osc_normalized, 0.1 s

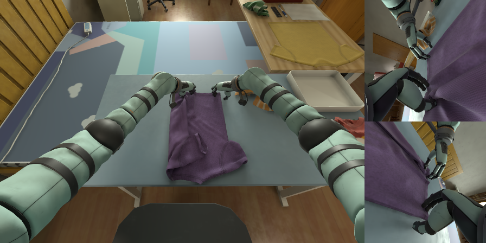R 651 -179 795, 20 -5 -98, 47 88 5, 36, tips 13 15 104, 18 64 105, 3 63 105. L 658 -22 800, 33 0 -95, -43 89 -15, 30, tips 12 -18 104, 17 -61 105, 3 -61 105. Base. Head 0 50. Camera 127 -1 1371, 55 0 -83, 0 -100 0

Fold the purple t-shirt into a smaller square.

[0.000, 0.000, 0.000, 0.000, 0.000, 0.000, 0.11, 0.000, 0.000, 0.000, 0.000, 0.000, 0.000, 0.000, 0.000, 0.000, 0.000, 0.000, 0.000, 0.000, 0.000, 0.000, 0.25, 0.000, 0.000, 0.000, 0.000, 0.000, 0.000, 0.000, 0.000, 0.000, 0.000, 0.000, 0.000, 0.000, 0.000]
